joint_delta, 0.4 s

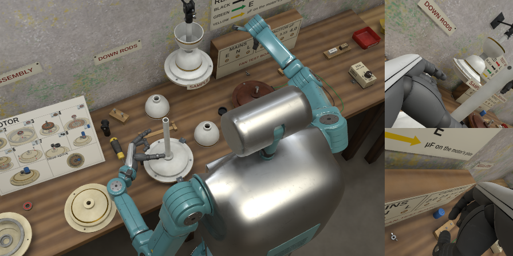R joints 62 27 -35 59 10 -93 68, 620 -407 1094, 0 0 -100, 48 -88 0, 13, tips 17 27 106, 17 67 108, 6 44 74. L joints -6 20 5 97 109 -55 -1, 407 172 1055, 0 -100 -3, -100 0 -1, 72, tips 15 13 123, 15 -106 123, 6 -44 75. Torso joints 454. Base. Camera -373 444 2452, 47 -26 -84, -46 -89 1

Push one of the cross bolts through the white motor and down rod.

R500500500499500501500500t500500500i499500500m500500500 L580557455496408516529471t500481502i500522502m500500501 B500500500
